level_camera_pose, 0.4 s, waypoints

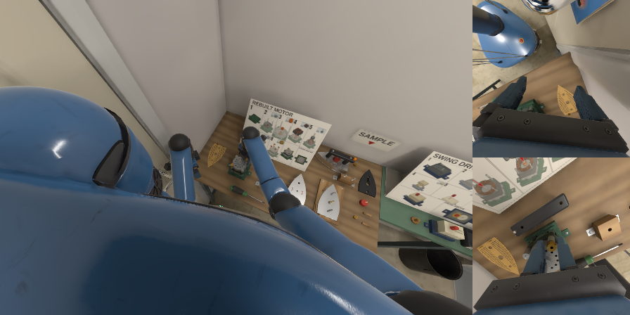R 60 798 398, 0 100 0, 71 0 -70, 27. L -208 746 327, 0 100 0, -47 0 88, 94. Base. Camera 903, 0 89 46, 100 0 0
R515700350500600500571500430027 L448687332500600500453500588094 B500500500

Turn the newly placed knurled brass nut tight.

R515700350500600500600500493012
